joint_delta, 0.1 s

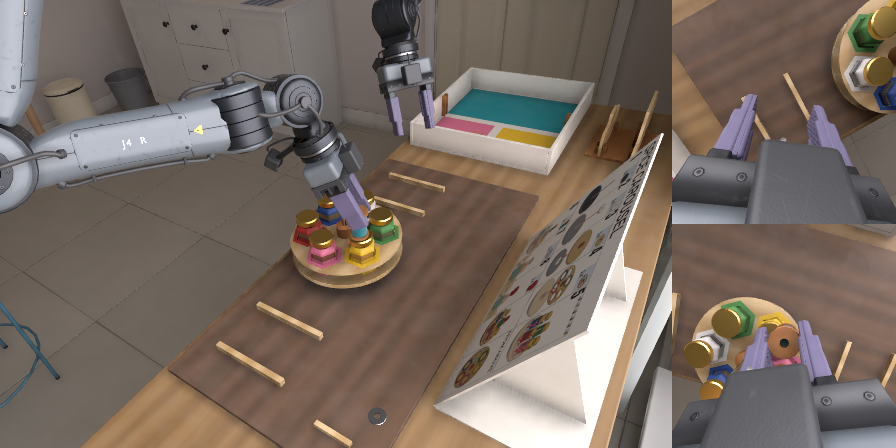R joints -4 37 -57 124 -3 -73 43, 273 -77 941, 34 15 -93, 43 -90 1, 31. L joints -31 60 -30 133 -17 -47 43, 224 203 951, 33 -26 -91, -62 -78 0, 56. Torso joints 611. Base. Camera 631 -571 1402, -50 61 -62, 82 57 -10

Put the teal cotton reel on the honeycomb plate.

R538506414542511467473485 L494511506502500506509500 B500500500
